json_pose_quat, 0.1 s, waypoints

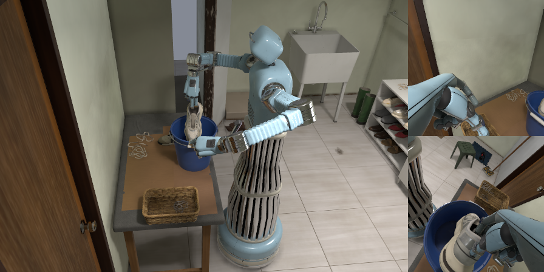R 389 -155 420, -9 -57 -82, 19 80 -57, 5, tips 16 85 124, 24 106 127, 7 106 127, -10 65 58, -22 62 51. L 393 418 536, -24 -54 -81, -95 31 7, 30, tips 17 -51 128, 16 -127 127, 7 -69 82, -9 -63 71, -21 -61 63. Camera 527 1556 1477, -9 -79 -61, -99 10 1
{"right": {"position": [0.389, -0.155, 0.420], "rotation": [0.014, -0.102, -0.948, 0.302], "gripper": 0.005, "thumb": [0.016, 0.085, 0.124], "index": [0.024, 0.106, 0.127], "middle": [0.007, 0.106, 0.127], "ring": [-0.010, 0.065, 0.058], "little": [-0.022, 0.062, 0.051]}, "left": {"position": [0.393, 0.418, 0.536], "rotation": [0.269, 0.568, -0.763, 0.153], "gripper": 0.030, "thumb": [0.017, -0.051, 0.128], "index": [0.016, -0.127, 0.127], "middle": [0.007, -0.069, 0.082], "ring": [-0.009, -0.063, 0.071], "little": [-0.021, -0.061, 0.063]}}

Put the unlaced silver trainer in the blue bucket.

{"right": {"position": [0.391, -0.138, 0.365], "rotation": [0.016, -0.095, -0.931, 0.352], "gripper": 0.000, "thumb": [0.018, 0.097, 0.119], "index": [0.024, 0.097, 0.125], "middle": [0.006, 0.095, 0.123], "little": [-0.021, 0.061, 0.052]}, "left": {"position": [0.393, 0.417, 0.536], "rotation": [0.272, 0.565, -0.763, 0.158], "thumb": [0.016, -0.052, 0.128], "index": [0.016, -0.126, 0.127], "middle": [0.006, -0.070, 0.081], "ring": [-0.010, -0.063, 0.071], "little": [-0.020, -0.061, 0.062]}}
